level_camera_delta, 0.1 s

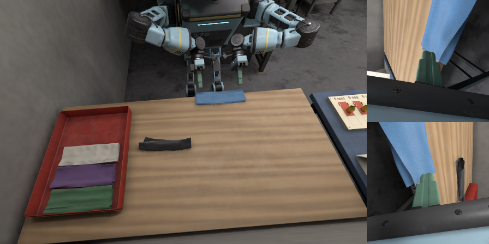R 61 694 626, 7 54 -84, 4 -84 -54, 0. L 271 695 644, 6 53 -84, -4 85 53, 0. Base. Camera 1597, -3 86 51, 100 4 0

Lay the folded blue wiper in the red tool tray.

R500501504497500499501 L499502505497500500500 B500500500
